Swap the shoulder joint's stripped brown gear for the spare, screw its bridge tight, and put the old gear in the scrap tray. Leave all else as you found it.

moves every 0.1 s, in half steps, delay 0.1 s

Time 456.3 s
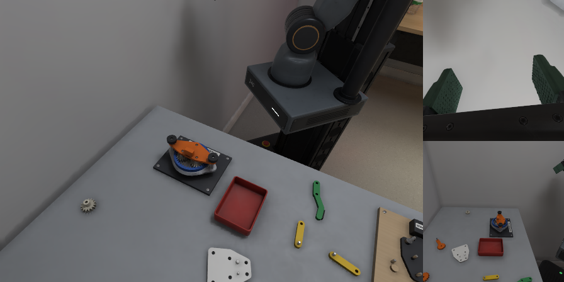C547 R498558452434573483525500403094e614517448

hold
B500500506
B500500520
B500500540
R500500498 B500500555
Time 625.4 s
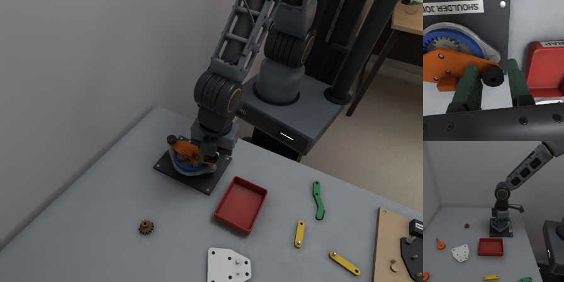C547 R505620351499600500594501467034e540514402

R500500500500390498500
R500500500500386498500
R500500500500384500500
R500500500500384500500
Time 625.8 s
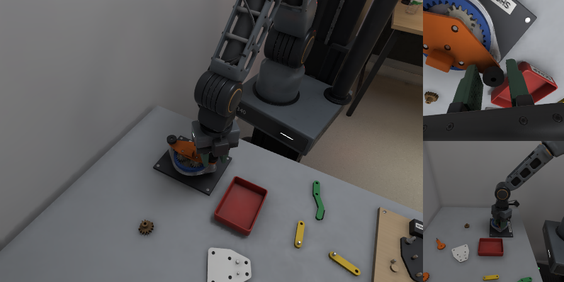C547 R505620351499600500589500545034e540514402

R500500500500384500500
R500500500500384500500
R500500500500384500500
R500500500502384500500
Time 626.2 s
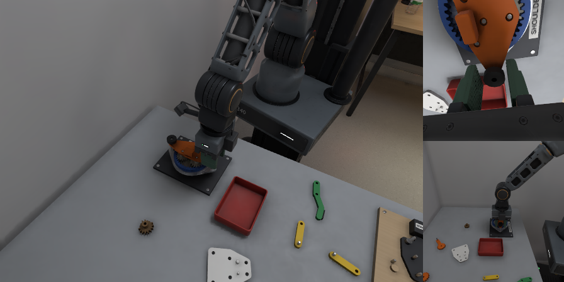C547 R505620351499600500526500597034e541514402

R500500500502386498500
R500500500500386498500
R500500500500384498500
R500500500500384500500
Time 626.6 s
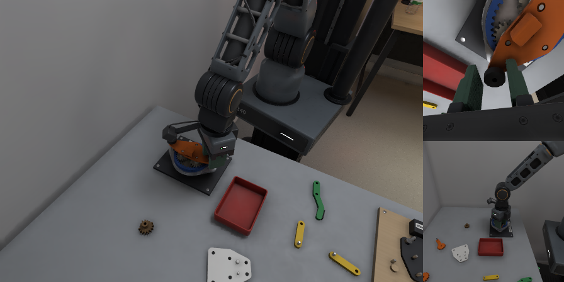C547 R505621351499600500447499585034e540514402

R500500500500384500500
R500500500500384500500
R500500500500384500500
R500500500500384500500
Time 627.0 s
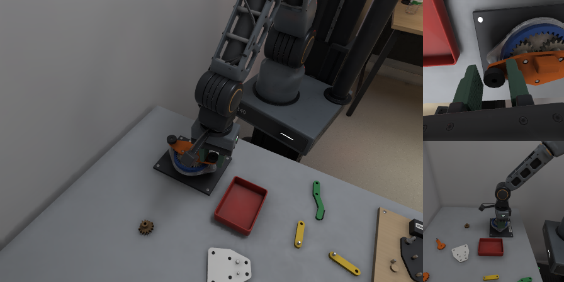C547 R505621351499600500402499517034e541514402

R500500500500384498500
R500500502502384498500
R500500500500384500500
R500500500500384500500
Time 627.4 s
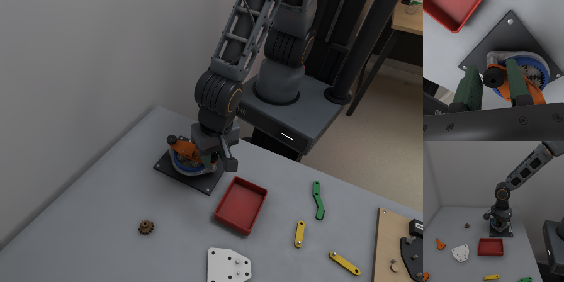C547 R505621351500600500415500447034e540514402

R500500500500384500500
R500500500500384500500
R500500500500386500500
R500500500500384498500
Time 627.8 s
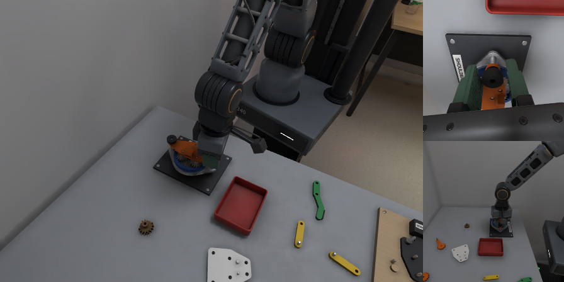C547 R505621351499600500492500400034e541514402

R500500500500384498500
R500500500500392500500
R500498500500432500500
R500500500500472500500
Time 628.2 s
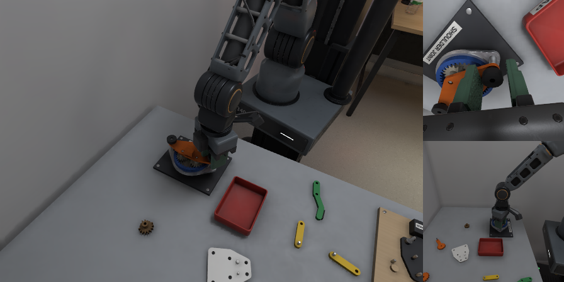C547 R505621351499600500564501424034e540514402

hold
hold
R500500502500502500485
R498498502500504500500
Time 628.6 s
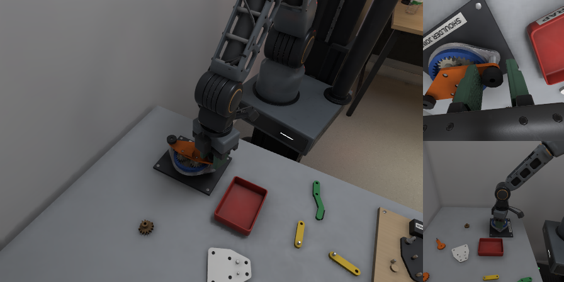C547 R505621351499600500568501427034e540514402

hold
R500500500500510500500
R500500500500548500500
R500500500500588500500
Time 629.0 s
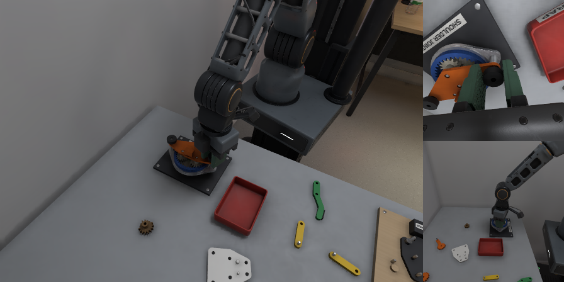C547 R505620351499600500557501418024e540514402

R500500500500610500500
R500500500500616502500
R500500500500616502492
R500500500500616500500
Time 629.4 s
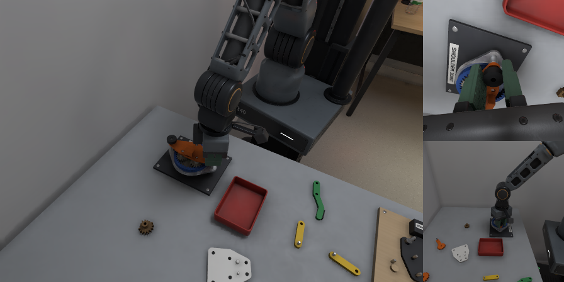C547 R505620351499600500480500402024e540514402

R500500500500616500500
R500500500500616500500
R500500500500616502500
R500500500500616502504
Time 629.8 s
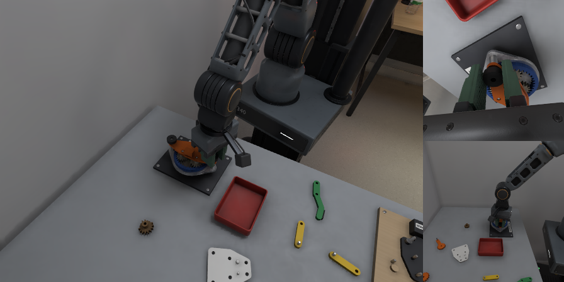C547 R505621351499600501414500449024e540514402

R500500500500616502500
R500500500500616502500
R500502500500614502500
R500502500500614502500
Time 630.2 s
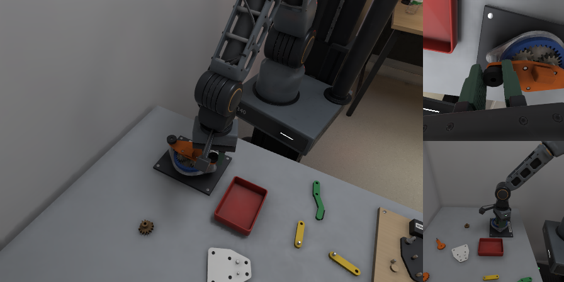C547 R505621351499600501402499519024e540514402

R500502500500616502500
R500502500500616500500
R498502500500616500500
R498502500500616502500
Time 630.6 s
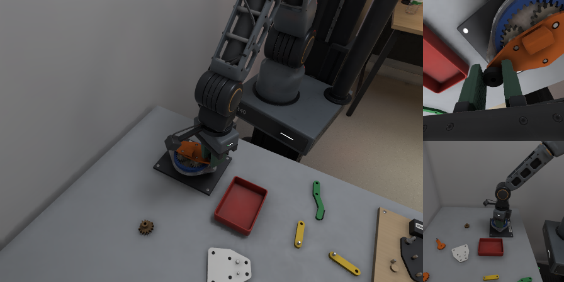C547 R505621351499600501457499590024e540514402

R498502500500616502500
R498502500500616502500
R498502500500616500500
R498502500500616500500
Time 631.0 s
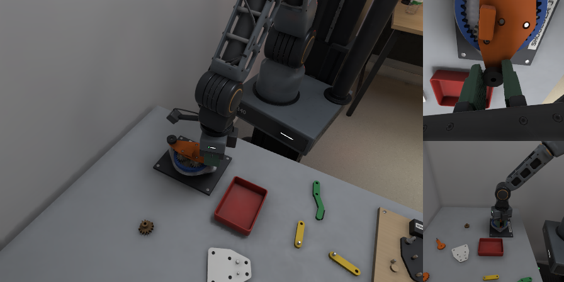C547 R505621351499600501537500593024e540514402

R498502500500616502500
R500502500500614502500
R500502500500614502500
R500502500500616502500
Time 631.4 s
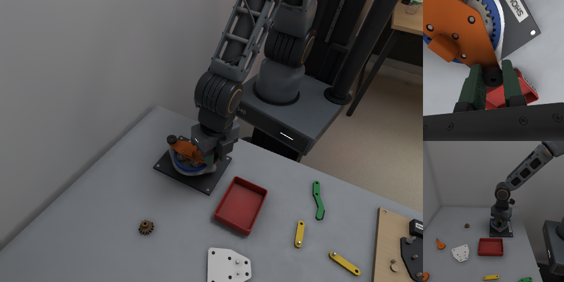C547 R505621351499600501593500536024e540514402

R500502500500616502500
R500502500500608502500
R500502500500570500500
R500502500500528500500
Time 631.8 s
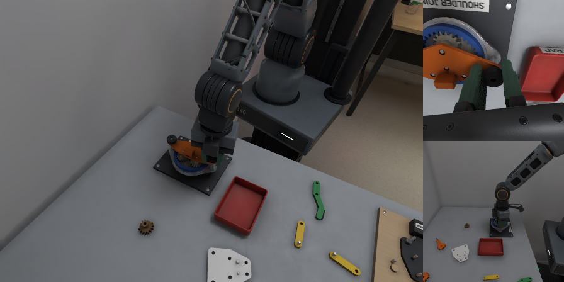C547 R505621351499600501594501466024e540514402

hold
hold
R500502500500498500514
R500502500500498500510
hold
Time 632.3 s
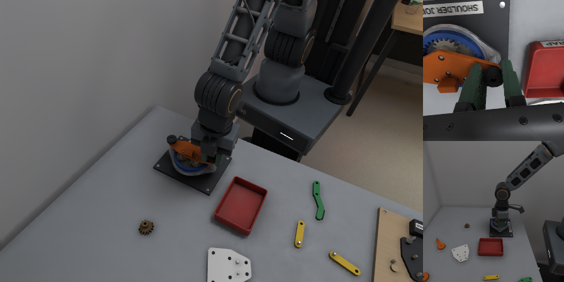C547 R505621351499600501593501464024e540514402

R500500500500500500500
R500498500500494500500
R500500500500456500500
R500500500500416500500
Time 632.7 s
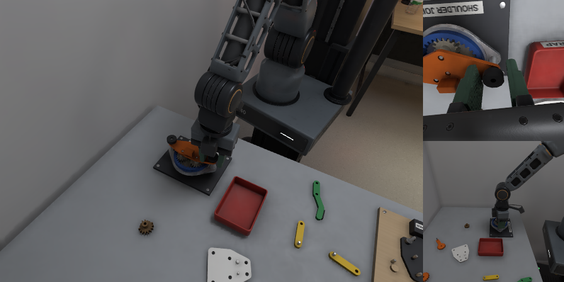C547 R505621351499600501595501468034e540514401

R500500500500396500500
R500500500500392498500
R500500500500392498500
R498500500500392500500
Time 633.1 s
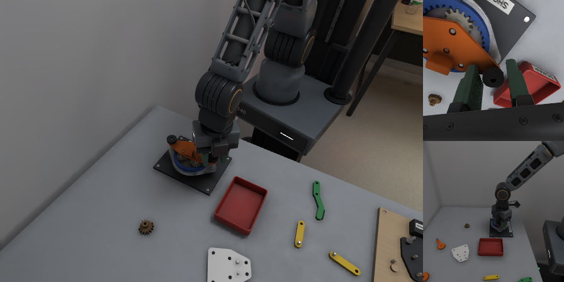C547 R505621351499600501592500540034e540514401

R500500500500392500500
R500500500500390500500
R500500500500392498500
R500500502500392498500
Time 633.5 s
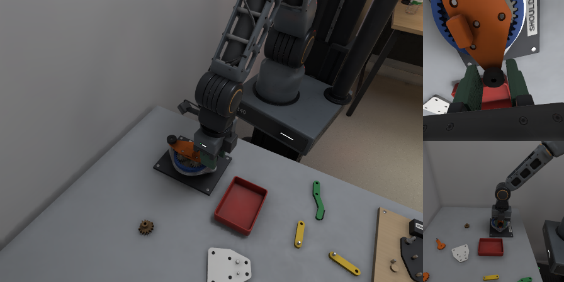C547 R505621351499600500537500593034e540514402

R500500500500392500500
R500500500500392500500
R500500500500392500500
R500500500500392500500
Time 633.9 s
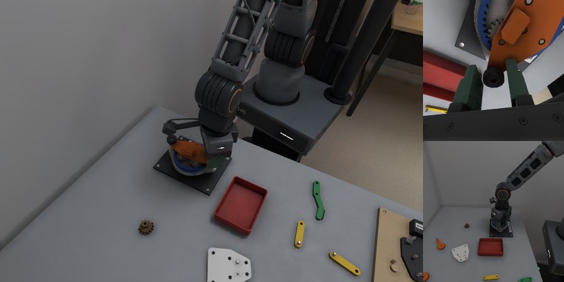C547 R505621351499600500461499592034e540514402

R500500500500392500500
R500500500502392500500
R498500500502392500500
R500500500500392498500
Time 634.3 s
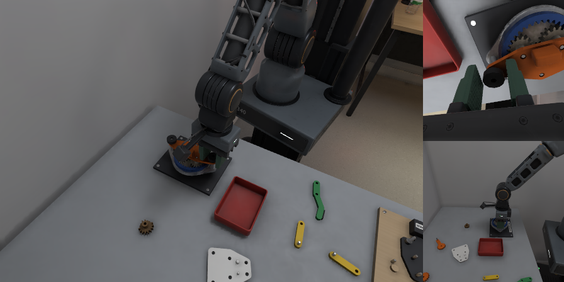C547 R505621351499600500412499547034e540514402

R500500500500390498500
R500500500500392500500
R500500500500392500500
R500500500500392500500
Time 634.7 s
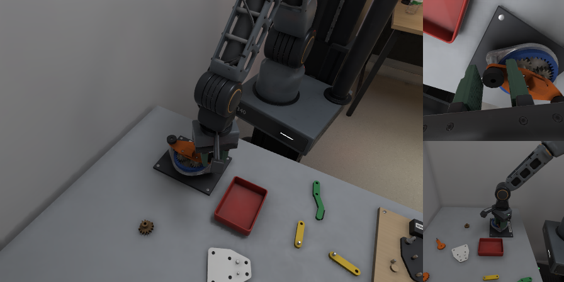C547 R505621351499600500407499462034e540514402

R500500500500392500500
R500500500500392500500
R500498500500392498500
R500498500502392498500
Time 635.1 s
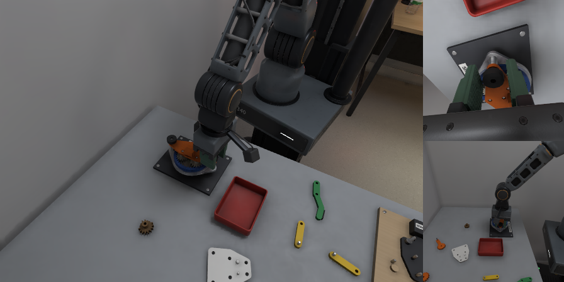C547 R505621351499600500461500408034e540514402

R500500500500392500500
R500502500500392500500
R500500502500392500500
R500500500500398500500
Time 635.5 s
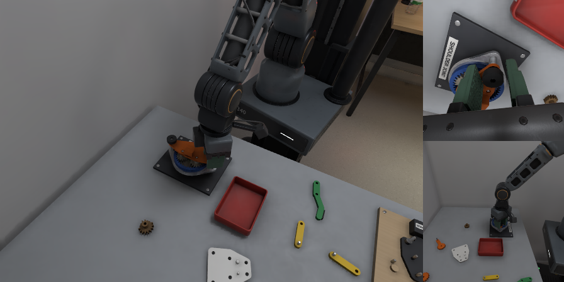C547 R505621351499600501536501407034e540514401

R500500500500434500500
hold
R500500500500496500500
hold
